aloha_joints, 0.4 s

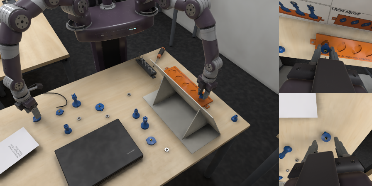R joints 57 57 32 72 1 20 -3, 290 -534 57, 0 1 -100, -81 -59 0, 58. L joints 19 84 -12 81 -1 28 -99, 509 341 55, -1 0 -100, -99 -16 1, 30. Torso joints 785. Base. Camera 1097 -284 942, -62 26 -75, 38 92 0
[0.327, 1.461, -0.215, 1.417, -0.010, 0.486, -1.726, 0.32, 0.988, 0.986, 0.558, 1.261, 0.009, 0.342, -0.055, 0.62, 0.785, 0.000, 0.000, 0.000]

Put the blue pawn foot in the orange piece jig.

[0.328, 1.505, -0.212, 1.371, -0.013, 0.486, -1.734, 0.22, 0.988, 0.986, 0.558, 1.261, 0.009, 0.342, -0.055, 0.62, 0.785, 0.000, 0.000, 0.000]
